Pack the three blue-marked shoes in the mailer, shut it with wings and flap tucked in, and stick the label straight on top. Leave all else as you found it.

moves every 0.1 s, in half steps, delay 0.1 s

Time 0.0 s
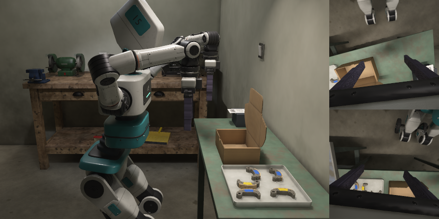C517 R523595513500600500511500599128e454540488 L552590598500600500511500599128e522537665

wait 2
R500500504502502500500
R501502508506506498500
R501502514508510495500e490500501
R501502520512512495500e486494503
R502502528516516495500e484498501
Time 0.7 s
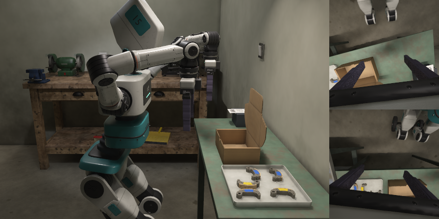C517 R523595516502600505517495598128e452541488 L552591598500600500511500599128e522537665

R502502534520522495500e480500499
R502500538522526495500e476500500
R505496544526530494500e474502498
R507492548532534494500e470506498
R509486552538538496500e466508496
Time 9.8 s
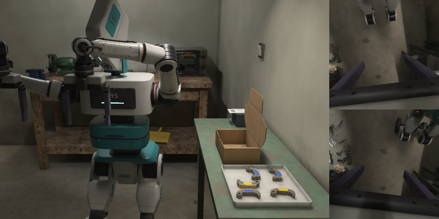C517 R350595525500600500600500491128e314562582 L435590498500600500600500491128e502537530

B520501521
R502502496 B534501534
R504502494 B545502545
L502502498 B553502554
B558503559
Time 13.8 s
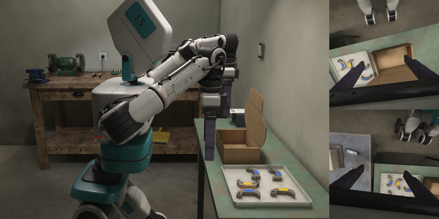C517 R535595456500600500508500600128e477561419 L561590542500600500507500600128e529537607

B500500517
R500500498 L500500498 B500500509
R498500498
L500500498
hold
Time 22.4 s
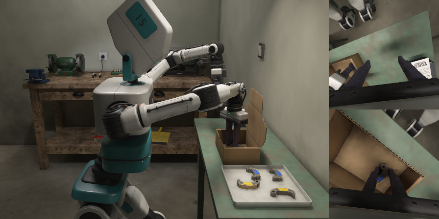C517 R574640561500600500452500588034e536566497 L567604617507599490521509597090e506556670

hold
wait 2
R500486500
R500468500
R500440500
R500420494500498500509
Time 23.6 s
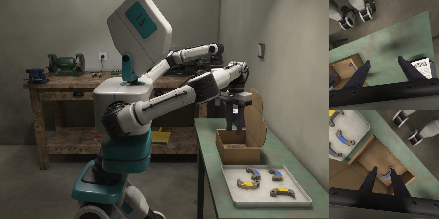C517 R573617546501600500439500579043e533555485 L567604618507599490522509597090e506556670

R488500381498464502500e475508395
R496502382498462500500e472514406
R513504383498462500500e473518420
R544506397498460502500e487524453
R573508417498458502500e505524492
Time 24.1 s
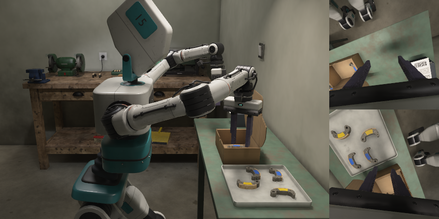C517 R573617513500600501415500552043e525558457 L567604617507599490522509597090e506556670

R596512442498460500500e524522529
R610514459498464498500e536520558
R603522473498466498500e539520574
R583532481498470498500
R549534489498478498500
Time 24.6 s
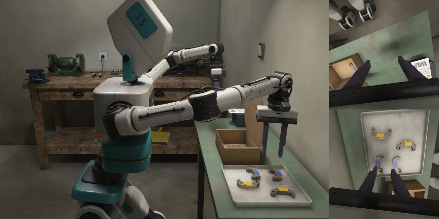C517 R599621499499600501402499518043e532564465 L567604618507599490521509597090e506556670

R522530497498486496500
R508516501500494496500
hold
hold
R500510500
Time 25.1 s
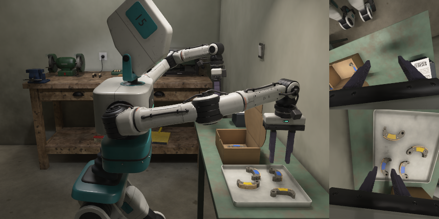C517 R604626498500600500400500509043e534568471 L567604617507599490522509597090e506556670

R500520500
R500532502
R500542502
R500542500
R502536500
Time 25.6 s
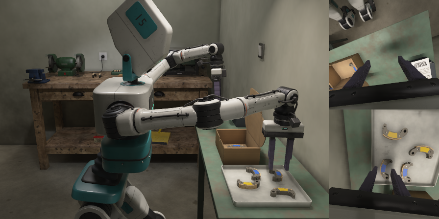C517 R603634498500600500400500510043e535571469 L567604617507599490522509597090e506556670

R500528500
R500520500
R500510500
hold
hold
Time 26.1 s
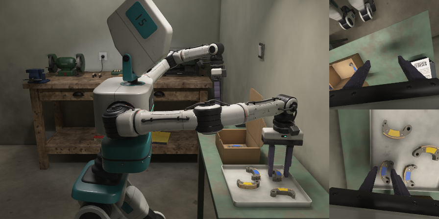C517 R604640498500600500400500510043e535575468 L567604617507599490521509597090e506556670

R500500500500500500460
R500500500500500500460
R500500500500500500460
hold
hold
R500500500500500500471
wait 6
R500488500
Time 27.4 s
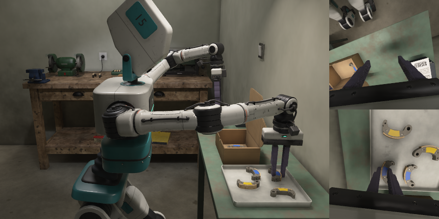C517 R604640498500600500400500510021e535575468 L567604617507599490522509597090e506556670

R498472500
R492446503500502500500e496468502
R482428507500510500500e490456497
R451430513500526500500
R419444519500540500500 L500500500
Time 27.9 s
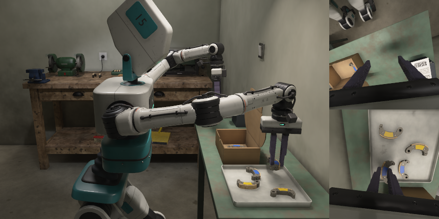C517 R600628500500600500401500516021e534569468 L567604618507599490522509597090e506556670

R401458526500550502500
R398470535500556504500e465470454
R413478546500556502500e477470477
R432484560502558502500e492476503
R457492579502558504500e508480534
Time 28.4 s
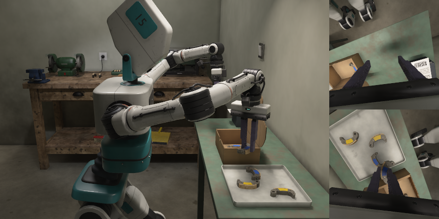C517 R576618509501600499421501561021e525560454 L567604617506599490522509597090e506556670

R480498595502558502500e522482561
R499502606500556502500e527484582
R511504608500554500500e528490594
R514504599502548500500e522496589
R513504585502540500500e513498577
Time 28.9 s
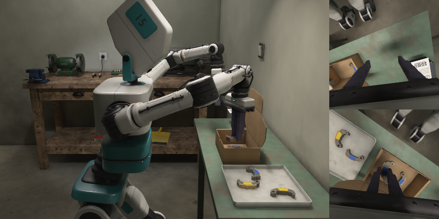C517 R573619537499600499464501593021e530555473 L567604618507599490521509597090e506556670

R510504559502530498500
R506502536502518498500
R503500514
R500498504500502500500
hold
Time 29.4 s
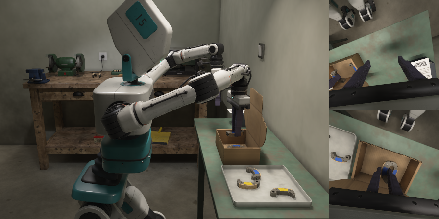C517 R575619548500600500483500599021e533555486 L567604617507599490522509597090e506556670

hold
R500512498
R500528498
R502552500
R502568500
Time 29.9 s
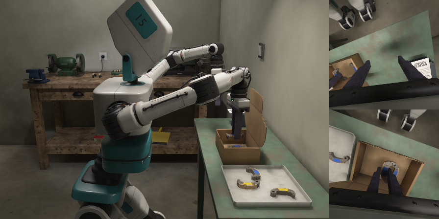C517 R575624548500600500483500599021e533556486 L567604617507599490522509597090e506556670

R500566498
R500552498e506518496
R500536500
R500526502500500500510
R500516500
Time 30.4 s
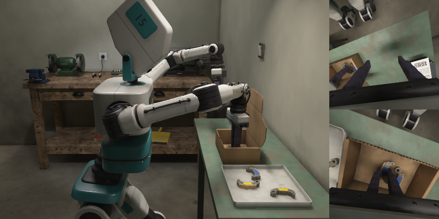C517 R575639548500600500483500599021e536563485 L567604617507599490521509597090e506556670

hold
hold
hold
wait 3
R500488500500494498500
R502472500502488498500
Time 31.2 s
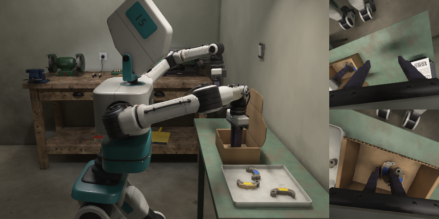C517 R575640548500600500483500599031e536564485 L567604617507599490521509597090e506556670

R502448500502480496500
R500428498502470494512
R499418488503460492500e482460473
R498420470505452490500
R492446440507446490500
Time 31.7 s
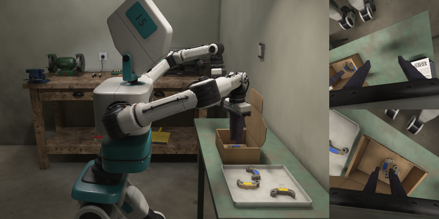C517 R576624547505600503460500592031e533557481 L567604618507599490522509597090e506556670

R487476417509446491500
R486492403510446493500
R485498399510444493500e455528389
R492502402510444493500e452530403
R504502408510444493500e457536423
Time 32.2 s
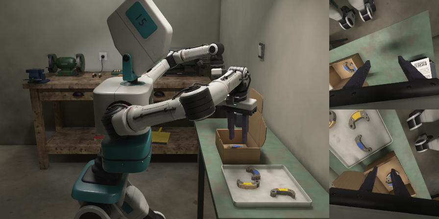C517 R572617524510598516419498559043e524560452 L567604617507599490522509597090e506556670

R527506420510444493500e475538452
R548512433510446495500e497534482
R555524450510448497500e514532505
R550534467510452497500e525530518
R531534484508464497500
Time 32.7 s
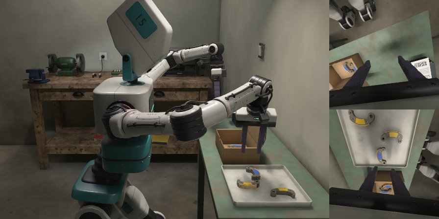C517 R581620504502595530400499510043e519570441 L567604617507599490521509597090e506556670

R512526495504480498500
R502514500500492498500
hold
R500502500500500500500
hold
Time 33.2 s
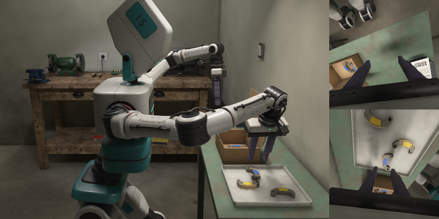C517 R585625501497594534400500491043e522574443 L567604617507599490522509597090e506556670

hold
R500508500
R500518500
R500532498
R500542498
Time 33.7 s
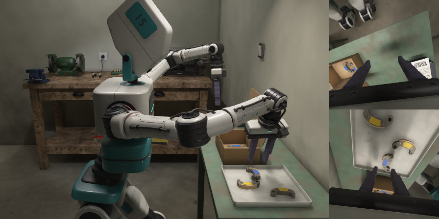C517 R585627501497594534400500491043e522575443 L567604617507599490522509597090e506556670

R500544500
R500538500
R500528500
R500518500
R500510500
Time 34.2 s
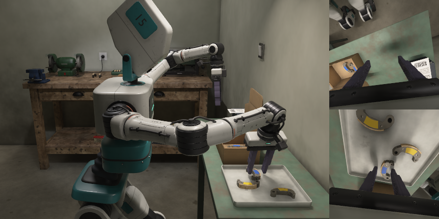C517 R585638501497594534400500491043e521580442 L567604617507599490522509597090e506556670

R500504500
hold
R500500500500500500460
R500500500500500500460
R500500500500500500460
hold
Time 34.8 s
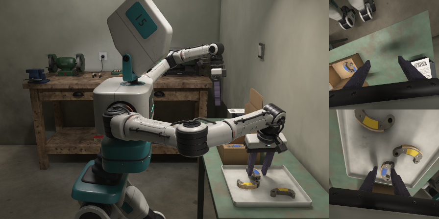C517 R585639501497594534400500491041e521581441 L567604617507599490522509597090e506556670

R500500500500500500469
hold
hold
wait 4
R500488500498506500500e496484498
R500470500498514500500
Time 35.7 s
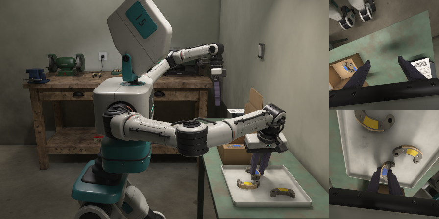C517 R585639501497594534400500492021e521581441 L567604617507599490521509597090e506556670

R500442504500528500500
R497422508502542500500
R487420515502550500500
R479430523500554500500
R476444530500552502500e482460493
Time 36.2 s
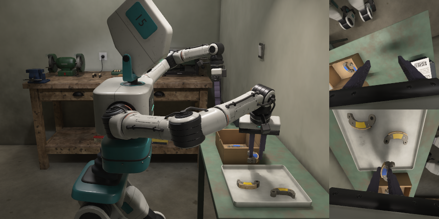C517 R583622504510594533404501528021e517573438 L567604617507599490522509597090e506556670

R474458536502550502500
R479470545502552502500
R484476557500558502500
R488484567500560502500
R492492571502560500500
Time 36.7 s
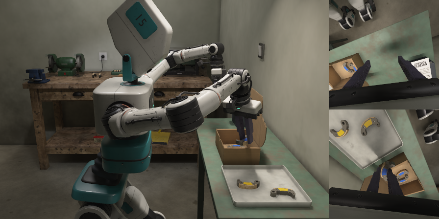C517 R577612516525594523431500573021e516563440 L567604617506599490522509597090e506556670

R495498572502560500500e528456566
R497502572502560500500e529454578
R498512560502558500500
R499524546502556500500
R500528524502544500500
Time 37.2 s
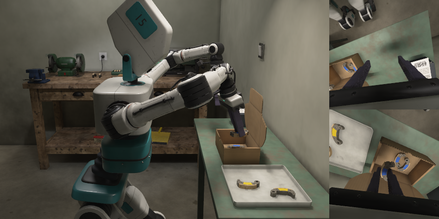C517 R576614535534594506481500598021e524552459 L567604618507599490521509597090e506556670

R499524508502528500500
R500512502502512500500
R500504500500504500500
hold
hold
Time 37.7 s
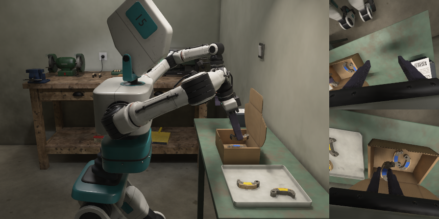C517 R576618537534594500500500600021e527551467 L567604617507599490522509597090e506556670

R498512500
R498528500
R500552500e508516501
R500568500e512522501
R500564500e512526501
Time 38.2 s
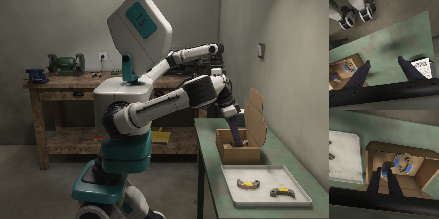C517 R576627537534594500500500600021e528553467 L567604617507599490521509597090e506556670

R498550500e510522501
R498538500e508518501
R500528500500500500510e506512504
R500514500
hold
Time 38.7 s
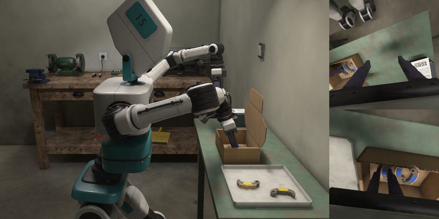C517 R576639537534594500500500600021e530559467 L567604617507599490522509597090e506556670

R500500500
R500500500
hold
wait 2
R500488500 L505496490500504498480
R498470500 L514490475498506498500
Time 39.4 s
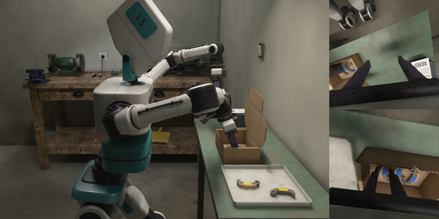C517 R576639537534594500500500600031e531559467 L567604617507599490522509597090e506556670

R498446498 L525482454498510496500
R500424496500498502539 L536476436497516492500
R505406490502488504500e477466483 L545470417495522490500e541472445
R511394479502478506500 L550464407495524490500e544470435
R518394467503466508500 L552462402495524488500e546476429
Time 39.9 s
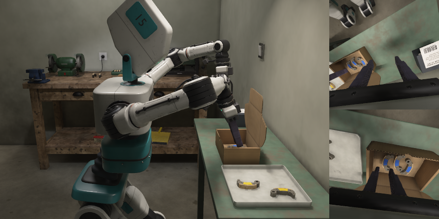C517 R576622536533594502496499600031e527553465 L575599603510599486535510593070e514551661

R523400458505456510500 L554466404495522488500e543482425
R527406454505450512500 L557474420495518490500e539490427
R531410456505450510500 L556482438495514492500e534496436
R546436467503460508500 L546492467496508496500
R561468478500474506500 L531500490
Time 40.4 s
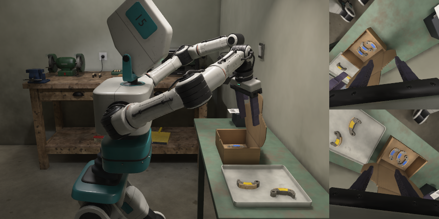C517 R583594525520596518457492590070e523551458 L590590579515597480553509584070e526547640

R554494491500488502500 L518504501500500498500
R534506498
R516504501
R506502502
hold
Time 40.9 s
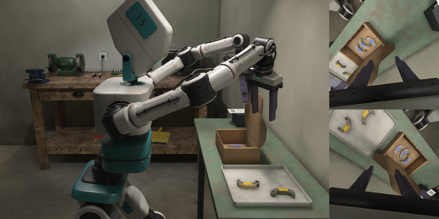C517 R594590522515597521446490584070e527552466 L594591578515597479554510584070e528548636

hold
R500514498 L500512500
R500530500 L500528500
R500548500500502500500 L500548500500498500500
R500554502500506502500 L500556500498494502500
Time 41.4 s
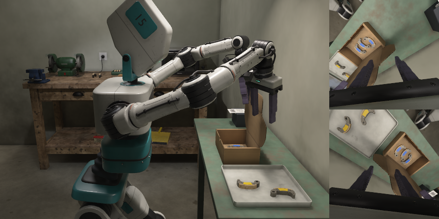C517 R594594522515597521446490584070e527554465 L594594578515597479554509584070e528549638

R498538500502518504500 L498538500496482504500
R494516500506530506500e495498490 L494514502494470506500e495496508
R492502501506534508500 L490502499494466506500e492488505
R492498501505536508497 L492498499496464506497
R492498503502536506500 L492498497498464506500
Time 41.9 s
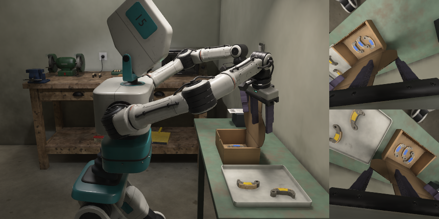C517 R593602522515597521465486593070e527556461 L593602578515597479535514592070e528551641

R490500505500536506496 L492498495498464506496
R490500507500538504500 L490500493498464504500
R488500507498538504496 L490500493500464504496
R489502509498536504500 L488502493502462504500e493480486
R487502511498536502479 L485502491504464502479
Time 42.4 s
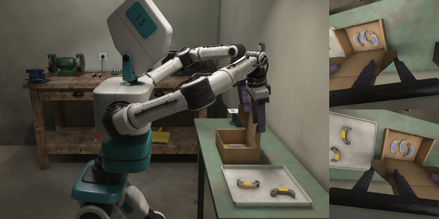C517 R590602523517597515500485599062e526554462 L590602577517597484501516599062e527548640

R479504513494530496500e491476509 L479504487508470495500
R475506516487520491481 L475506484511478491481
R475506512485502485500 L475506490515498485500
R478508507485484483490 L480508493517518483490
R482508503485478485500 L484508497515522485500
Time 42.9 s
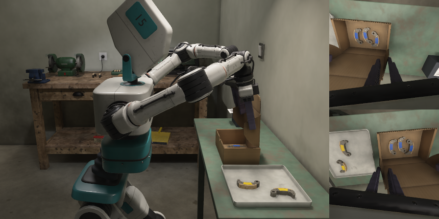C517 R585603526526597502520492598023e524548464 L585603574526597498480508598023e524542637

R488506501489482489500 L490506499511518489500
R494502502494490494500 L494504498
L498500498
R500500500 L500500500500502500500
R500500500500500500487 L500500500500500500487
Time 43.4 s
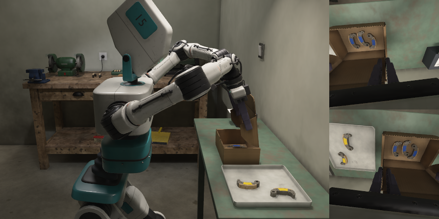C517 R582604526534594498507500600013e522546463 L582604574534594502493500600013e522540637

hold
L500500498500500500500
hold
hold
hold
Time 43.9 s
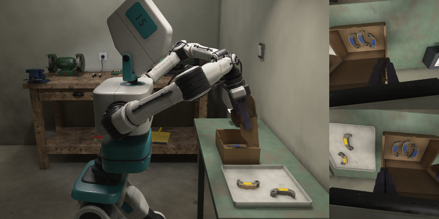C517 R582604526534594498507499600002e522547462 L582604574534594502493500600013e522540637

hold
hold
hold
hold
R492504503499500492500 L494504498499500490500
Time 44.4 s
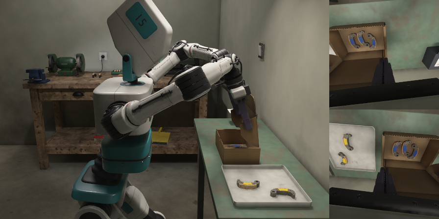C517 R582604526534594498508499600002e522547462 L582604574534594502493501600002e522540638

R486510503501500480500 L488510499501500480500e479484515
R482514501498498472500 L484514499502500472500
R482518501498500468500 L482518499502500468500
R480520501500500468500 L480520499502500466500
R480520501500500468500e490490493 L480520499502500468500
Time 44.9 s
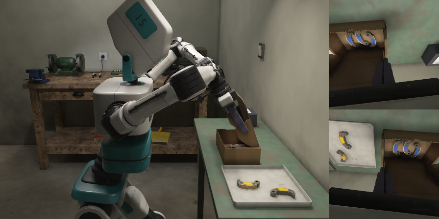C517 R578608526557582498507497600002e518545457 L579608574556583502493503600002e517537642

R482518501498500474500e494490502 L484518499500500474500
R486514503499500482500e500496506 L486514499501500480512
R492508503499500490500 L492508499501500490500
L496504498
R498502502
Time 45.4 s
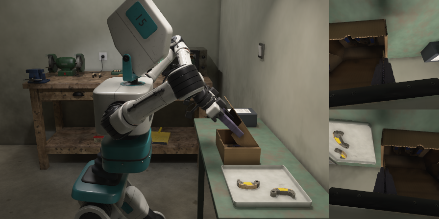C517 R575611526572570498507496600002e517544456 L575611574572570501494504600013e515534641

L498500500
L492492501500500506500
L482480501499502512500
L468466500497502522500
L456454503498502530500
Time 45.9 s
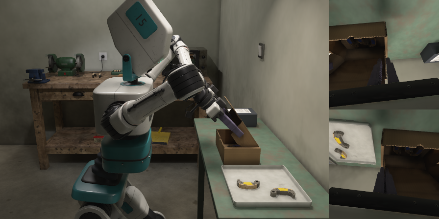C517 R575611526572570498507496600002e517544456 L572608574566575501495504600014e514534642

L457436515492512525500
L462424530483520517486e448524590
L472418532479522515500e449532583
L483414515477522516500e468530556
L499416486479516517500
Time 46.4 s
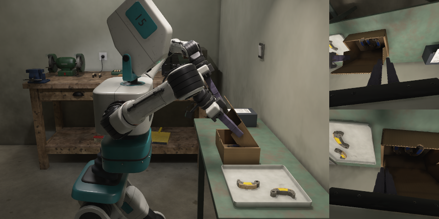C517 R575611526572570498506496600002e517544456 L562589579549585482508517598014e503538659

L515424459483510517500
L524456436487506515500
L527488426493504512500
L529512426497502508500e540486439
L526520432496500504500e533490446
